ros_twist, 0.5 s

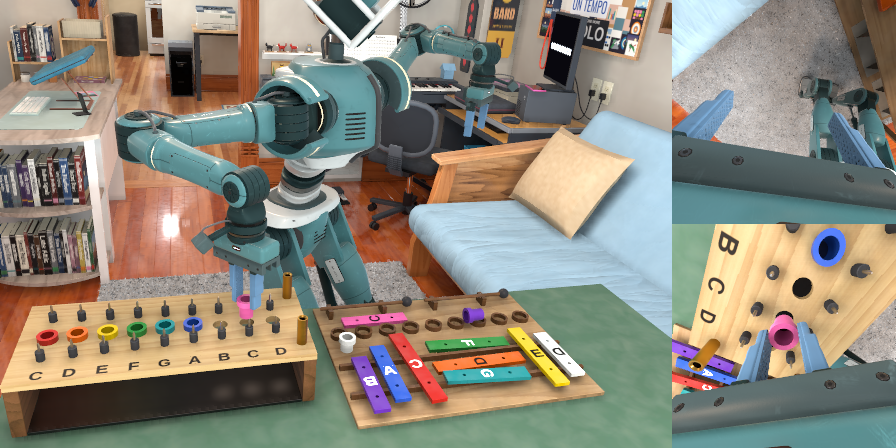R 199 -554 157, 0 0 -100, -100 6 0, 31. L 283 387 294, 0 0 -100, 0 -100 0, 110. Base. Camera 755 -1245 704, -44 80 -41, 86 51 6

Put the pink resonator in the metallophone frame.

right_twist: {linear: {x: 0.000, y: 0.004, z: -0.030}, angular: {x: -0.02, y: 0.02, z: 0.00}}
right_gripper: {position: 0.025}
left_twist: {linear: {x: 0.000, y: 0.000, z: 0.000}, angular: {x: 0.00, y: 0.00, z: 0.00}}
left_gripper: {position: 0.110}
cmd_vel: {linear: {x: 0.000, y: 0.000}, angular: {z: 0.000}}
